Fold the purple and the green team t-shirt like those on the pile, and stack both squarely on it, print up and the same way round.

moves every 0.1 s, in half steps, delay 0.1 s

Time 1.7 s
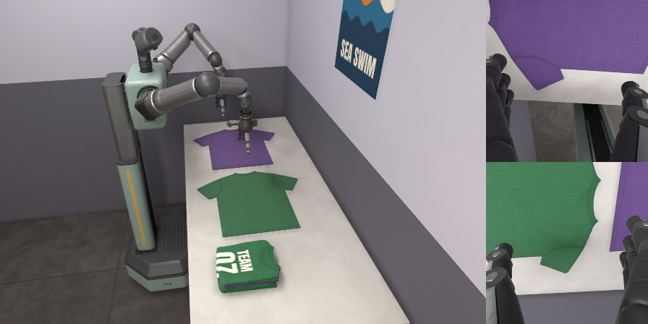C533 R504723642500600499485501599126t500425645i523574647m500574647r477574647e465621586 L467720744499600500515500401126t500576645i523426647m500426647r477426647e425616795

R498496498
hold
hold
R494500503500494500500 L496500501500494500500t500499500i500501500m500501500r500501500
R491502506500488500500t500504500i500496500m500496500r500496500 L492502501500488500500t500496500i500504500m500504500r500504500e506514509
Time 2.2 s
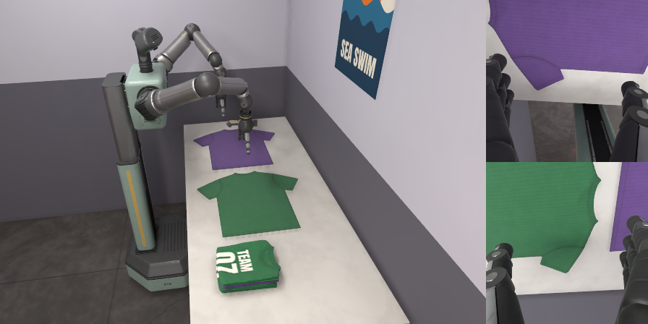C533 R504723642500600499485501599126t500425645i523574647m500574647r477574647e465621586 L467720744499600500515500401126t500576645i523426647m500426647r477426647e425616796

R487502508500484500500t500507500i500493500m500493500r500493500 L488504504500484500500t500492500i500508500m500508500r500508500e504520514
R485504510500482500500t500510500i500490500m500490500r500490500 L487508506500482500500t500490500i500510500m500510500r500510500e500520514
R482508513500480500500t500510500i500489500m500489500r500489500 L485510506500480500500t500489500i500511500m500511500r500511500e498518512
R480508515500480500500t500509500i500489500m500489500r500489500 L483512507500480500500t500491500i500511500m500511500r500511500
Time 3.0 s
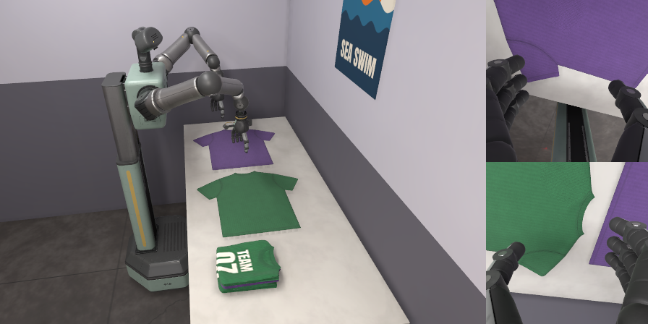C533 R497726648500600500459500591095t500441645i523553646m500553646r477553646e467621589 L462725747499600500542500409095t500559646i523447647m500447647r477447647e423622801

R470516525500474498500t500508499i500489500m500489500r500489500 L471522511500472500500t500492499i500511500m500511500r500511500
R471518525500472500500t500509500i500488500m500488500r500488500e510500525 L473522510500472498500t500491499i500511500m500511500r500511500
R471520523500472500500t500510500i500488500m500488500r500488500e510500525 L473522510500472500500t500491500i500512500m500512500r500512500
R471520523500472500500t500510500i500488500m500488500r500488500 L473522510500472500500t500490500i500512500m500512500r500512500
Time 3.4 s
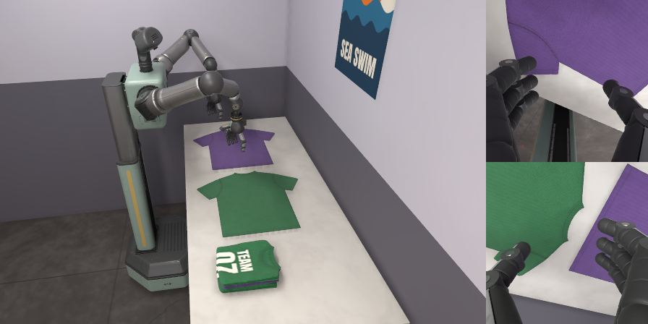C533 R491730654500600499441500581075t500448645i523541646m500541646r477541646e469622593 L456730749500600500560500420074t500552645i523459647m500459647r477459647e420626805

R471520523500472500500t500510500i500489500m500489500r500489500 L473524508500472500500t500490500i500512500m500512500r500512500
R471520523502470500500t500510500i500495500m500495500r500495500 L475524508500470500500t500490500i500505500m500505500r500505500e493536517
R473520522502470500500t500510500i500495500m500495500r500495500 L475524508500470500500t500490500i500505500m500505500r500505500e492536515
R473522520500470500500t500511500 L475524508500470500500t500489500e492530513
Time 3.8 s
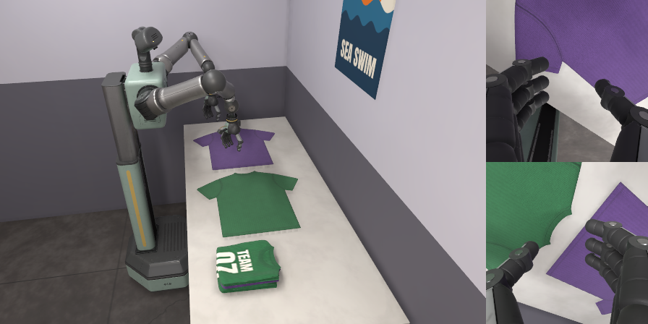C533 R486735659500600500425500566053t500458645i523528647m500528647r477528647e471623598 L451735752499600500576500435052t500542645i523472647m500472647r477472647e418632809

R473522520500470500500t500512500 L475522508502470500500t500488500e492520513
R473522520500470500500t500508498i500495499m500495499r500495499 L475524508502470500500t500492499i500505499m500505499r500505499e494520511
R475524520500470500500t500501500i500499500m500499500r500499500 L475526508500470500500t500499500i500500499m500500499r500500499e491518509
R475524520502470500500t500501500 L477524506500472500500t500498500e491518509
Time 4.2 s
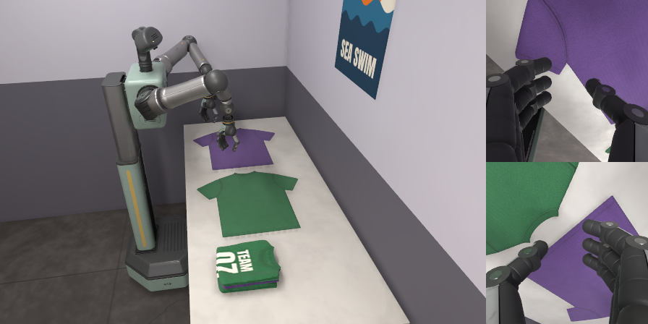C533 R480740664500600499412500547038t500470645i523525646m500525646r477525646e473625604 L446741754500600500589500454038t500530645i523475647m500475647r477475647e416637812

R475524520502472500500t500505499i500499500m500499500r500499500 L477524506500472500500t500498500i500498500m500498500r500498500e490528512
R475524518500474500500t500516496i500494499m500494499r500494499 L474524504500472500500e486538514
R475524520500472500500t500502500i500501500m500501500r500501500 L477526506500472500500
R477524520500474500500 L479526505500474500500
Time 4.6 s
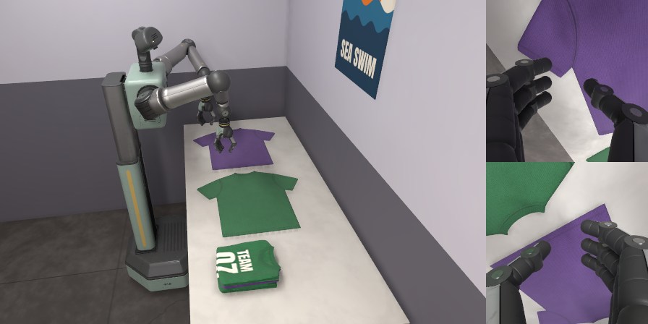C533 R475746668500600500404500526032t500474644i523523646m500523646r477523646e475627610 L441747755500600500597500474036t500529645i523474646m500474646r477474646e413643814

R476524518500474500500 L479526505502474500500
R478526518502476500500 L476526504502476500500
R478528518502478500500 L478526503500478498500
R476528516500480500500 L478526503500480498500e481534511
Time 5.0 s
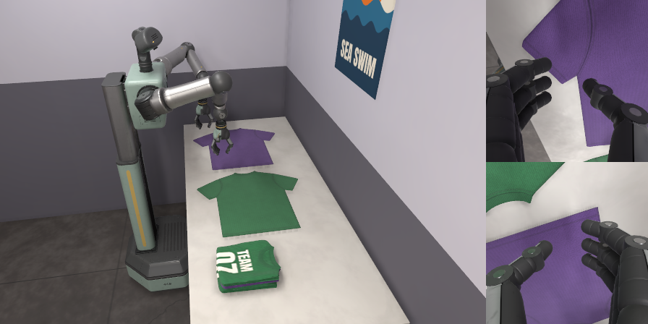C533 R470752673500600500400500507034t500473645i523525646m500525646r477525646e477631617 L436753757499600501600501493036t500528645i523474646m500474646r477474646e411648816

R478530516500480500500 L476528504500480500500e485536508
R480530515500482500500e508532525 L478528503500482500500
R482530515502484500500e510540513 L480526501500484500500e490524504
R482526513502486500500e508536513 L484522501500486500500e487528506
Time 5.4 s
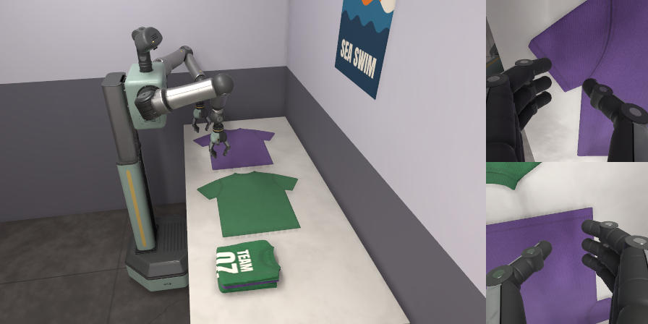C533 R466758677500600500400500492035t500473645i523525646m500525646r477525646e478636623 L432759758500600500600500508036t500528645i523474646m500474646r477474646e407654818

R485524508e504528515 L484522500e488526504
R487520510500498500500e503520518 L486518500
R487516508 L488514500
R489512506 L490512500
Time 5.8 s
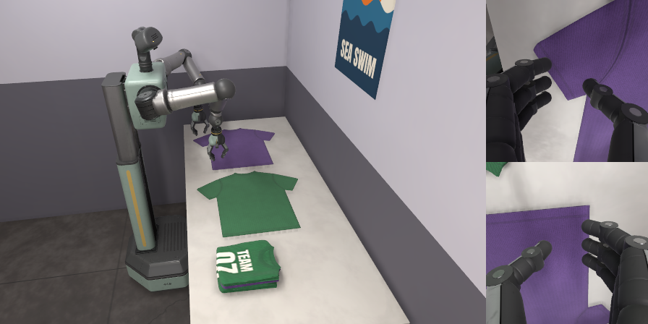C533 R463764680500600500401500485035t500473645i523525646m500525646r477525646e480643627 L429764758500600500599500515036t500528645i523474646m500474646r477474646e405659819

R492510503 L492508499
R496508501 L494504499e492512501
L496502499500498500500
R498500498
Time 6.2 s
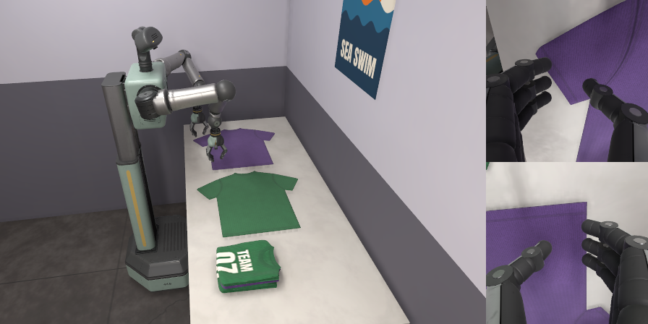C533 R461767681499600500401499486035t500473645i523525646m500525646r477525646e480645629 L427766759500600500599500514036t500528645i523474646m500474646r477474646e404661819

hold
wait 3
L497498496
R497498496 L497496494
hold
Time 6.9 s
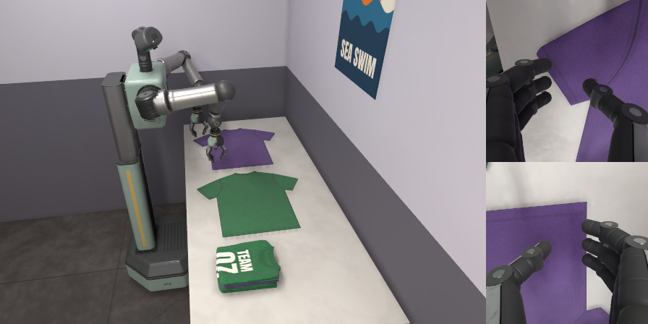C533 R461767681499600500401499486035t500473645i523525646m500525646r477525646e480645629 L427767759500600500599500515036t500528645i523474646m500474646r477474646e403661819

hold
hold
R498506498 L498506498
R498514498 L498514498
R500520498 L498520498
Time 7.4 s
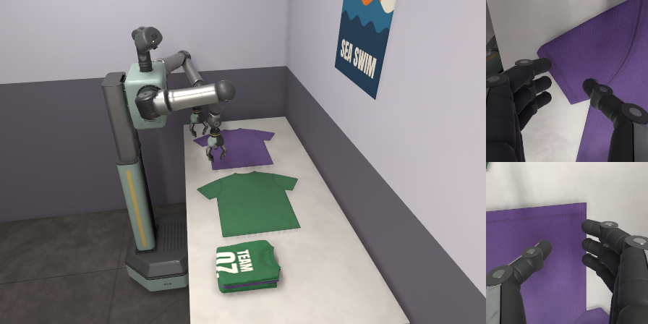C533 R461767681500600500401500486035t500473645i523525646m500525646r477525646e480645629 L427767758500600500599500515036t500528645i523474646m500474646r477474646e404662819

R500522498e503534495 L496524499
R500524498500498498500e505538493 L496526499e498524498
R499526496e503538493 L496524499
R498522498e502524500 L496522499
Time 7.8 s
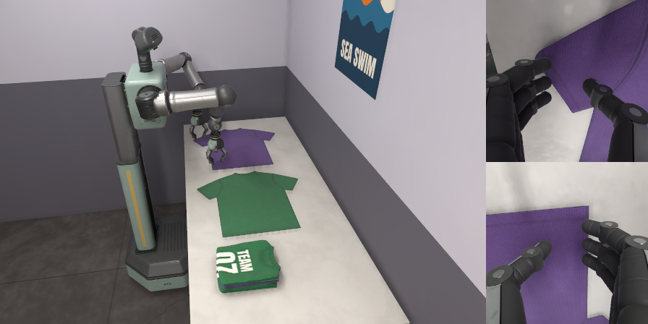C533 R461772681500600500401500485035t500473645i523525646m500525646r477525646e480652628 L427772758500600500599500515036t500528645i523474646m500474646r477474646e404665819

R498516498e500516502 L497516496502502498500
L497508496
L498502498500500500500
R500498498
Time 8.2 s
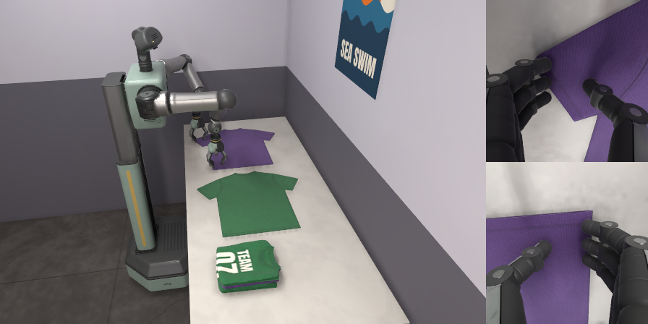C533 R461776681500600500401500485035t500473645i523525646m500525646r477525646e481656628 L426776758500600501599500514036t500528645i523474646m500474646r477474646e405667818

hold
hold
R498500498 L500500498
R498502498 L500502498
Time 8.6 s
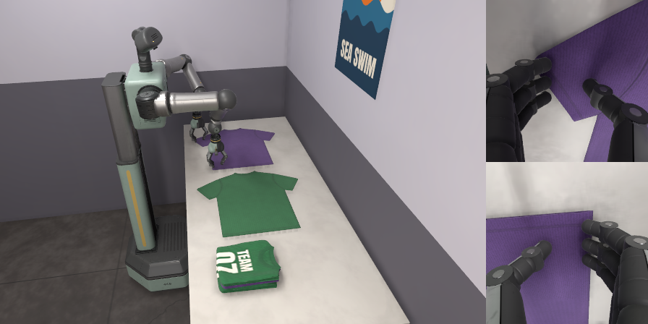C533 R462776681500600500401500485035t500473645i523525646m500525646r477525646e481656628 L426776758500600500599500515036t500528645i523474646m500474646r477474646e404667818

R498504498 L498504498
R498504498 L498504498
R498504498
R500504498 L498502498
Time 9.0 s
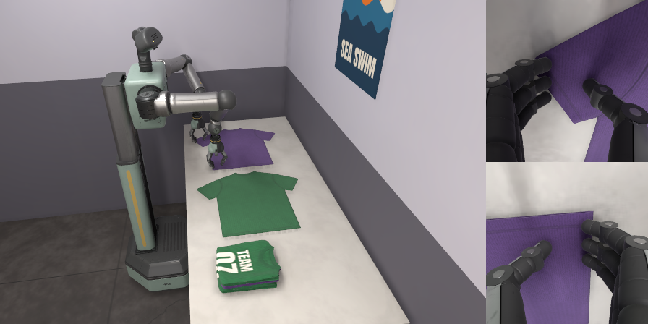C533 R461777681500600500401500485035t500473645i523525646m500525646r477525646e481656628 L426777759500600500599500515036t500528645i523474646m500474646r477474646e404668818

R500504498 L498504498
R498504498 L498504498
R498504498 L498504498
R500504498
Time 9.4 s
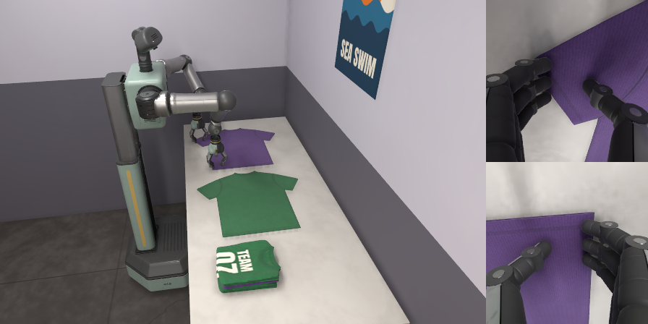C533 R461778681500600500401500485035t500473645i523525646m500525646r477525646e481657629 L426778758500600500599500515036t500528645i523474646m500474646r477474646e405668818

R500504498 Lm500500501
Ri500501501 L500502498i500500501
Rm500501501r500501501
hold
Lt500499500
hold
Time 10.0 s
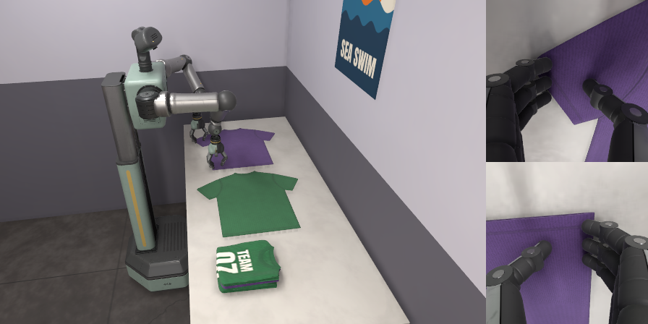C533 R461778681500600500401500485035t500473645i523525647m500525647r477525647e481657629 L426778758500600500599500515035t500528645i523475647m500475646r477474646e405668818

Ri500502500m500502500r500502500 Li500499500
Rt500499501
Rt500501500i500499500m500499500r500499500 Lt500498500i500501500m500501500r500501500
R500504498t500504500i500498500m500498500r500498500 Lt500496499i500502500m500502500
R502504498t500514496i500492498m500492498r500492498 L502504500t500486495i500508498m500507498r500507498
R504504499t500525490i500487496m500486496r500486496 L504502499t500475490i500513496m500513496r500513496
R506504499t500530486i500483495m500483495r500483495 L506502499t500470486i500517495m500517495r500517495
Rt500524488i500485496m500485496r500485496 L506500499t500476489i500514496m500514496r500514496
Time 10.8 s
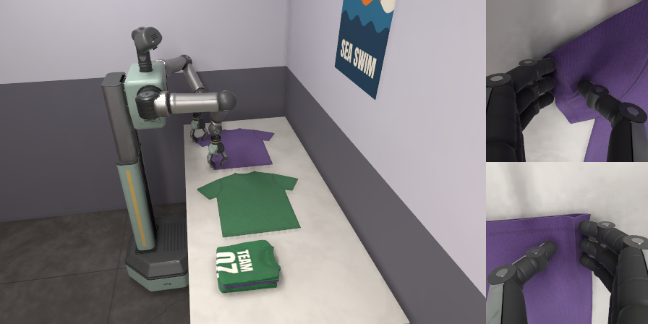C533 R462779681500600500401500485019t500483642i523519645m500519645r477519645e481658629 L427778758500600500599500515019t500517642i523481645m500480645r477480645e405668818

R504500497t500515493i500489497m500489497r500489497 L504500499t500485493i500511497m500511497r500511497
R504500497t500507498i500493499m500490498r500493499 L504500499t500492498i500508499m500510498r500507499
R504502497t500505500i500496500 L504502497m500511497r500505500
R504504499t500504500i500498501 L504504499t500495499m500512497
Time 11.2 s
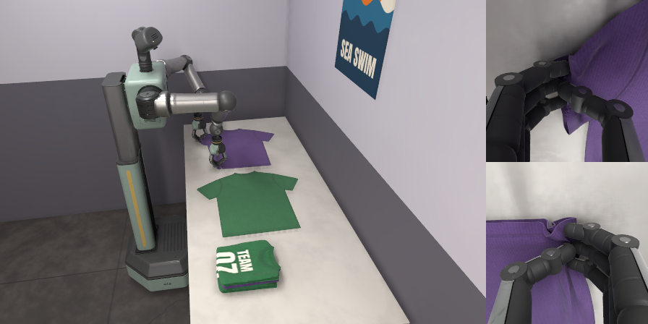C533 R463779681500600500401500485000t500500635i523505641m500513644r477505641e481658628 L428779759500600500599500515000t500499634i523495641m500487644r477494641e406668818

R506504499t500508497i500496500m500487496r500495499 L504504499t500493497i500504499m500513496r500504500
R506504499t500511495i500495499m500486496r500494499 L506504499t500490495i500505499m500514496r500505499
R508504499t500512493i500494498m500485495r500493498 L506502499t500489494m500515496r500505499
R508504499t500513493m500484495r500493498 L506504499t500488494i500504499r500504499
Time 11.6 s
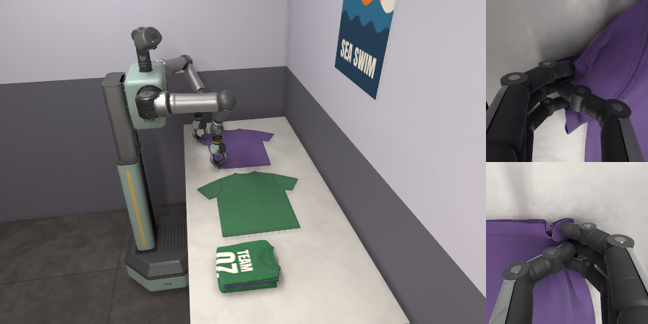C533 R464779682500600500401500485000t500500637i523502642m500512645r477503642e481658628 L429779759500600500599500515000t500499636i523500641m500488644r477498641e406668818

R506506499t500513492i500496499m500483494 L506504501i500503499m500517494r500503499
Rm500482494r500494498 Lt500488493i500503499r500503499
R502504498t500513492i500497499r500494497 L502504500t500488493m500519494r500503499
Rm500481493r500494497 Li500502500
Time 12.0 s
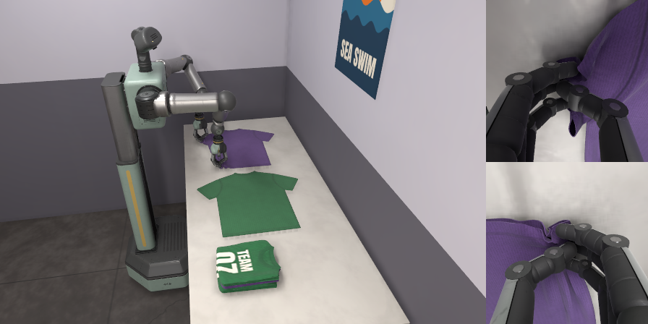C533 R465779682500600500401500484000t500502637i523497640m500512645r477500642e481657628 L430778759500600500599500515000t500497637i523503640m500487645r477501641e407668817

R502504498t500514492i500498500m500481493r500495498 L502502500t500488492r500503499
Rt500514491i500498500m500480493 Lt500487492i500502500m500520493
hold
Rt500514490i500497499m500479492r500496499 Li500502500m500521492r500502500
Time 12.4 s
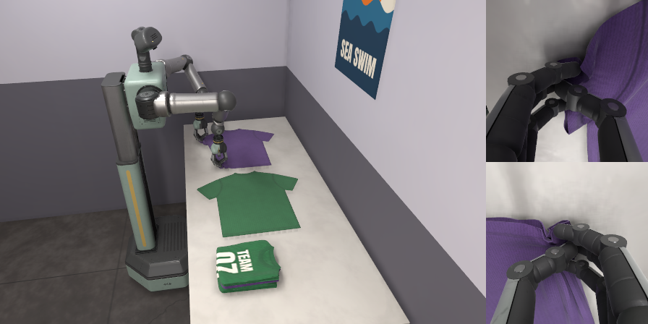C533 R465778682500600500401500484000t500503638i523495640m500512646r477496641e481657628 L430778759500600500599500515000t500495637i523505640m500487646r477504640e407668817

Rt500515490 Lt500488492
hold
Rm500478492 Li500502500m500522492
R500504498r500497498 Lt500488492r500501500
R500502498500502500500i500499500 L500498500500500500500i500502499
R502500498501502504500e500516490 L502490500500500502500t500487492m500523491r500502500
R504494497499500504500t500516489m500477491r500497499e501514484 L506480499501500504500
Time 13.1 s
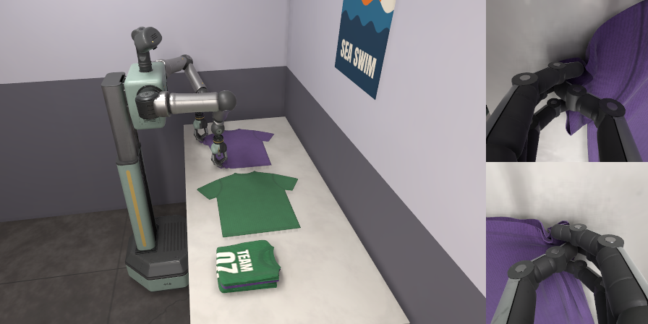C533 R465778682500600500401500485000t500503639i523493639m500512647r477494641e481657628 L430778759499600500599501515000t500495637i523508640m500487647r477506640e407668818

R504488497499500506500i500499500e501510482 L510468496499500504500t500486491i500501500m500524490
R506484497499500506500r500497499 L512458498499500504500t500486490i500501500r500502499
R508480499499500506500t500517489i500499500m500477490r500497499 L516452499499500504500t500486490i500502500
R508482499499500506500i500499500 L516460499501500504500t500485489m500526489
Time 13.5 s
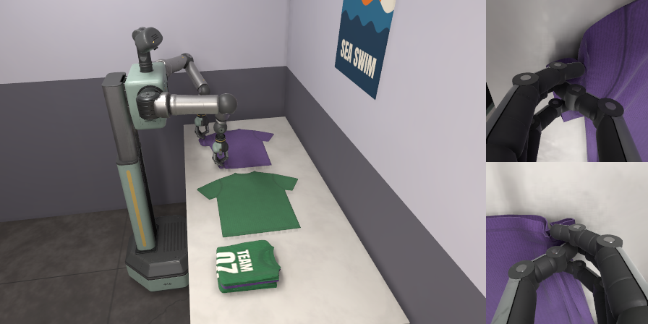C533 R466776682495600499401495485000t500503639i523492639m500512648r477493640e481659625 L432772759496600499599504514000t500494638i523509640m500487648r477508640e407665818

Rt500517488i500498500m500476490r500497499 L508482501r500501500
Li500501499r500501500
Rt500515489m500474488r500498499 Lt500500501i500492505m500516495r500493505
Ri500498499m500474488 Lt500511506i500486507m500510498r500487507
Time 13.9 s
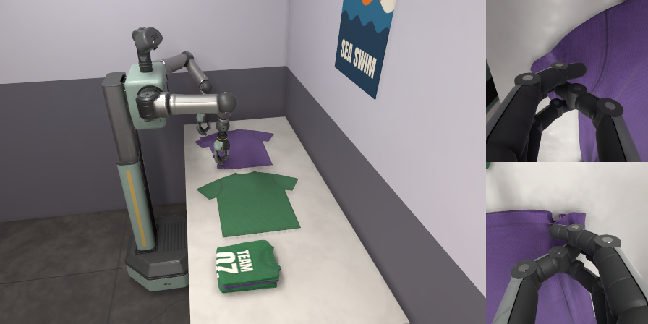C533 R467774682492600498401492485000t500506638i523490640m500513649r477490639e481657624 L435767760494600500599506515000t500494639i523510639m500486649r477509639e408663817

Rt500515489m500473488r500498499 L498498498t500511505i500486507m500509498
Rt500489505i500514507m500491497r500514507
hold
Rt500491505
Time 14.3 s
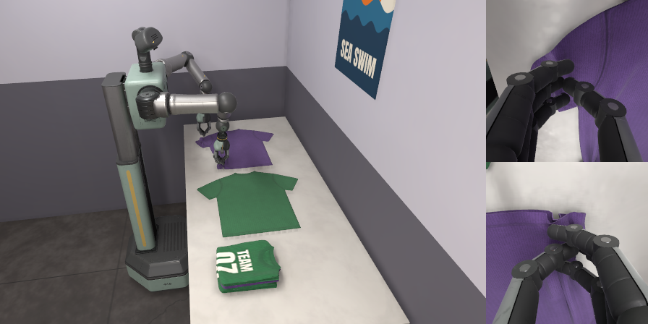C533 R467774682492600498401492485000t500504640i523491640m500513649r477491640e481657624 L435767760495600500599505514000t500505645i523497646m500490649r477497646e408662817

Rt500520489i500491496m500476490r500491496 Lt500499499i500501500r500500501
Rt500528482i500483492m500474488r500483492 Lt500497499m500505498r500501500
Ri500484492 Lt500497499
Ri500492496m500472487r500491496
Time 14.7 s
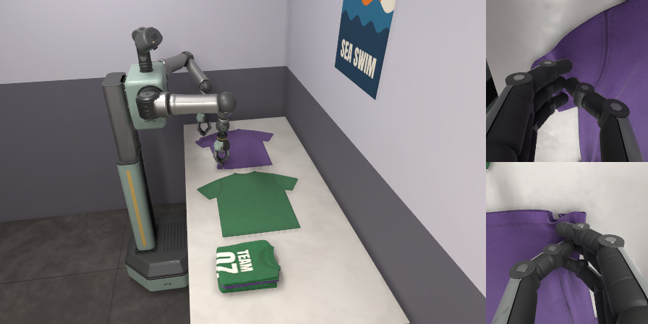C533 R467774682492600498401492485000t500502642i523494642m500511649r477494642e481658624 L435767760495600500599505514000t500506644i523497646m500492648r477496647e408662817

Rr500497499
Rt500488504i500518508m500492497r500518508 Lt500499499
Rt500487504
Ri500516507m500492497
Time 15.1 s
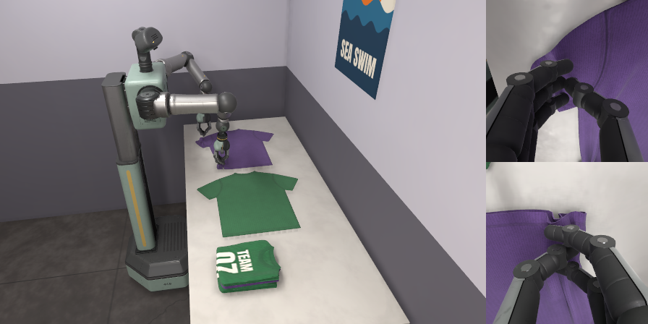C533 R467774682492600498401492485000t500504641i523488640m500513650r477487639e481658624 L435767760495600500599505514000t500506644i523497646m500492648r477497646e408663817

Rt500504497i500502501m500488495r500502501 Lt500498499
Rt500513495i500492498m500484495r500492498
Rt500481506i500500501m500494498r500500501
Rt500441502i500500501m500491497r500501501
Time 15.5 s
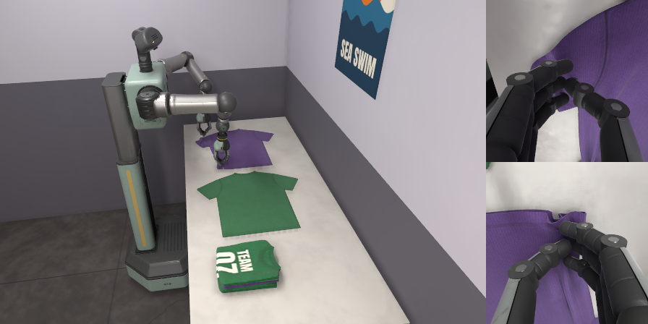C533 R467774682492600498401492485000t500498644i523500645m500510649r477499645e481658624 L435767760495600500599505514000t500506644i523497646m500492648r477497646e408663817

Rt500441501m500491497r500503502
Rt500458497
Rt500485495
Rt500501497m500499500
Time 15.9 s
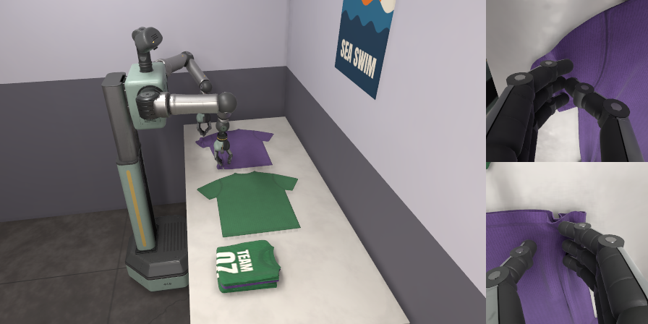C533 R467774682492600498401492485035t500449648i523500646m500501647r477500646e481658624 L435767760495600500599505514000t500506644i523497646m500492648r477497646e408663817

Rt500508499
Rt500508499
Rt500507500
Rt500506500
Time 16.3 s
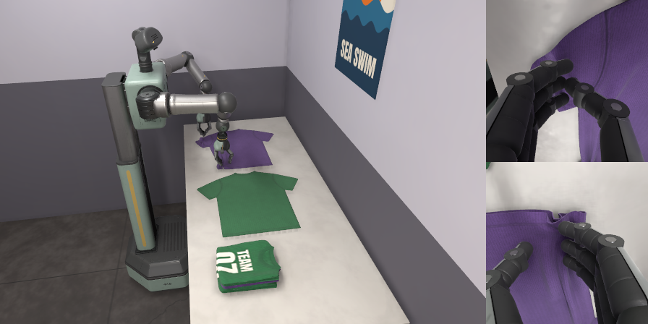C533 R467774682492600498401492485032t500451645i523500646m500501647r477500647e481658624 L435767760495600500599505514000t500506644i523497646m500492648r477497646e408663817

Rt500505500
Rt500505500
Rt500505500
Rt500505500 Lm500504498
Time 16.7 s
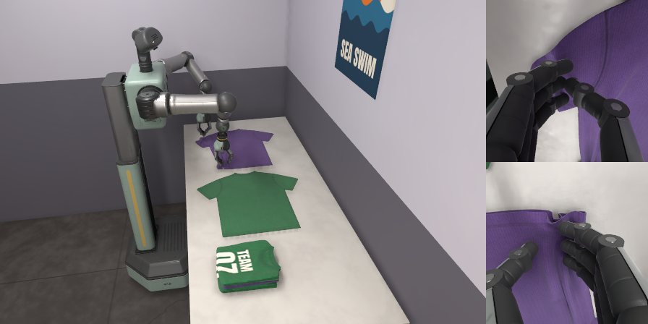C533 R467774682492600499401492485026t500457645i523500646m500500647r477500647e481658624 L435767760495600500599505514000t500506644i523497646m500492648r477497646e408663817

Rt500505500
Rt500505500
Rt500505500
Rt500505500
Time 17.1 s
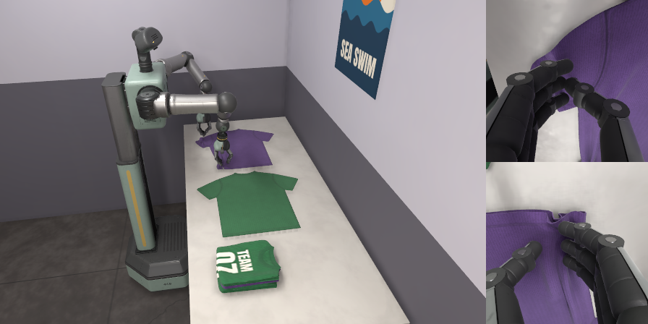C533 R467774682492600499401492485021t500462645i523500646m500500647r477500647e481658624 L435767760495600500599505514000t500506644i523497646m500492648r477497646e408663817

Rt500505500
Rt500505500
Rt500505500
Rt500505500
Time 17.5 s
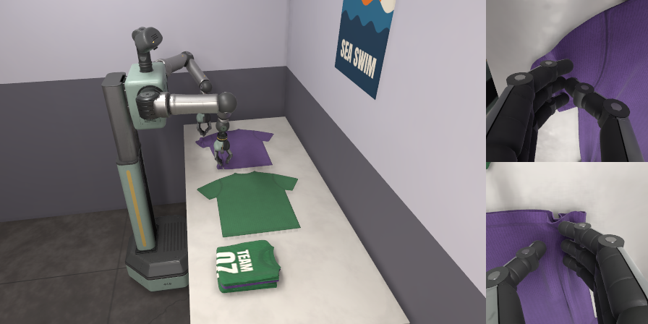C533 R467774682492600498401492485016t500466645i523500646m500500647r477500647e481658624 L435767760495600500599505514000t500506644i523497646m500492648r477497646e408663817

Rt500505500
Rt500506500
Rt500506500
Rt500506500
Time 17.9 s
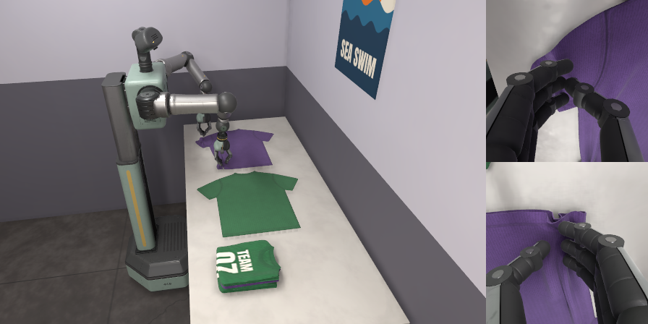C533 R467774682492600498401492485011t500472645i523500646m500500647r477500647e481658624 L435767760495600500599505514000t500506644i523497646m500492648r477497646e408663817

Rt500506500
Rt500506500
Rt500506500
Rt500506500
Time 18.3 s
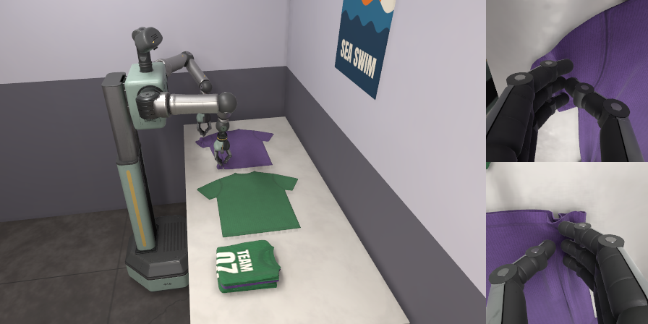C533 R467774682492600498401492485005t500478645i523500646m500500647r477500647e481658624 L435767760495600500599505514000t500506644i523497646m500492648r477497646e408663817

Rt500506500
Rt500506500 Lt500499499
Rt500506500
Rt500506500
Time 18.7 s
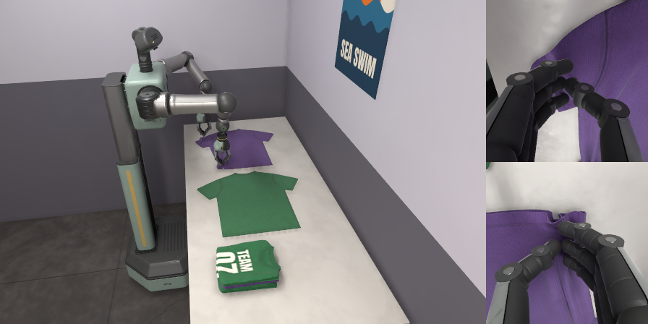C533 R467774682492600498401492485000t500484645i523500646m500501647r477500647e481658624 L435767760495600500599505514000t500506644i523497646m500492648r477497646e408663817

Rt500506499
Rt500507499
Rt500507499
hold
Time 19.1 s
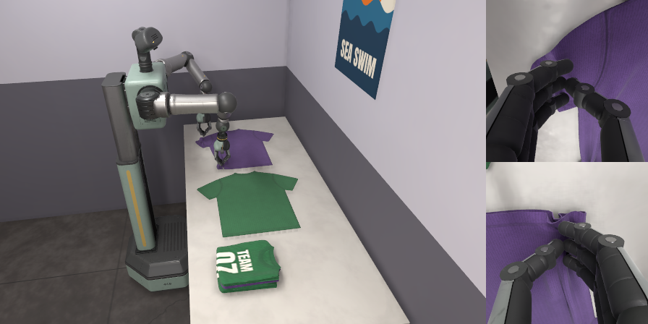C533 R467774682492600499401492485000t500488646i523500646m500503648r477500647e481658624 L435767760495600500599505514000t500506644i523497646m500492648r477497646e408663817

Rt500507499
Rt500507499
Rt500508499
Rt500514493i500495497m500489495r500494497
Rt500524485i500488494m500483491r500488494
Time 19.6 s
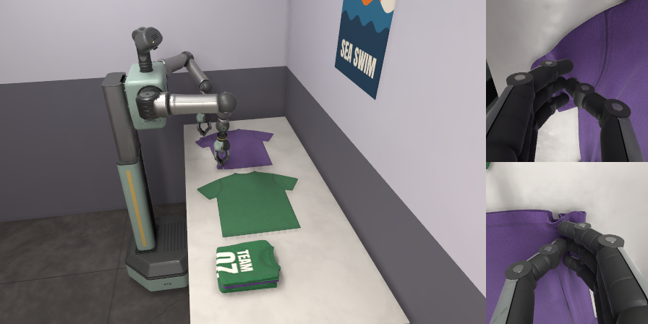C533 R467774682492600499401492485000t500492647i523500646m500505649r477500647e481658624 L435767760495600500599505514000t500506644i523497646m500492648r477497646e408663817

Rt500532477i500484491m500477488r500484491
Rt500530479i500488494r500488493
Rt500527481r500494496
Rt500522483i500498499
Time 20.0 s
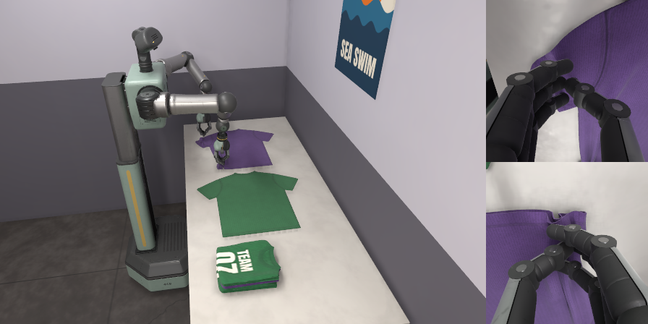C533 R467774682492600498401492485000t500501642i523487639m500510650r477486639e481658624 L435767760495600500599505514000t500506644i523497646m500492648r477497646e408663817

Rt500520485m500472486r500500501
Rt500519486m500471486
hold
Ri500501501
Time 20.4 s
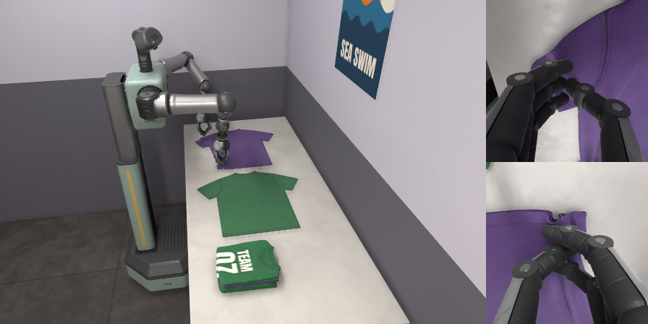C533 R467774682492600498401492485000t500503641i523484638m500512651r477485639e481658624 L435767760495600500599505514000t500506644i523497646m500492648r477497646e408663817

Rt500520485r500500499
hold
hold
hold
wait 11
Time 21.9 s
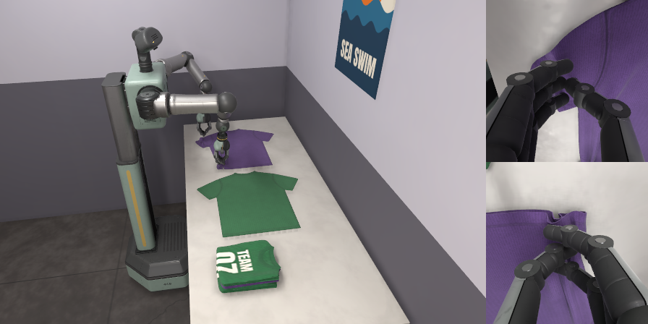C533 R467774682492600499401492485000t500505641i523485639m500513651r477485638e481658624 L435767760495600500599505514000t500506644i523497646m500492648r477497646e408663817

hold
hold
hold
hold
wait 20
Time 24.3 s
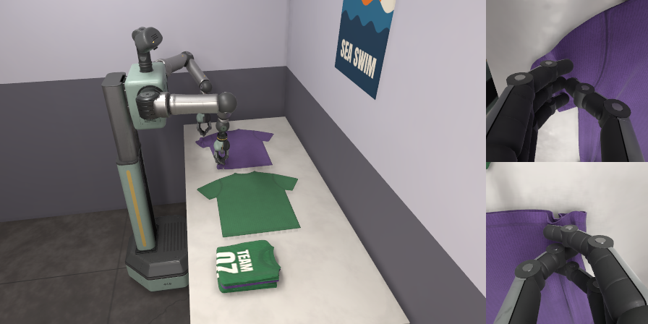C533 R467774682492600498401492485000t500505641i523485639m500514651r477485638e481658624 L435767760495600500599505514000t500506644i523497646m500492648r477497646e408663817

hold
Rt500519486
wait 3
R498496498500506500500t500519485 L498498498500506500500
R498496498500514500500 L497498496498514500500
R497494496500518498500 L495498497498518500500
